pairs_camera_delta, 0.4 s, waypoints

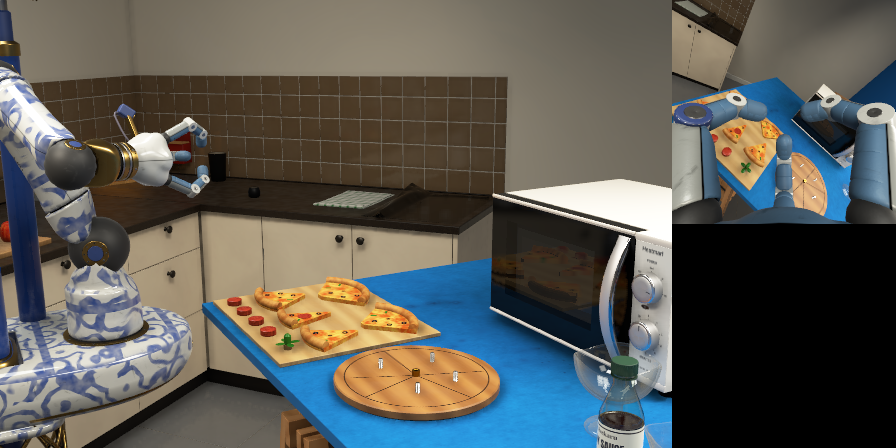R -234 -116 1401, 63 -12 76, 77 7 -63, 37, tips 0 -27 132, 23 13 133, -23 13 133. Base. Camera 579, -2 -97 -22

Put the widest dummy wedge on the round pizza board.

position x=+55 y=+20 z=+27 rotation rx=-18.0 ry=-11.7 rz=+11.7 grip=+1 thumb thumb_x=+0 thumb_y=+0 thumb_z=+0 index index_x=+0 index_y=+0 index_z=+0 middle middle_x=+0 middle_y=+0 middle_z=+0 | base forward=+0 left=+0 turn_left=+0.0
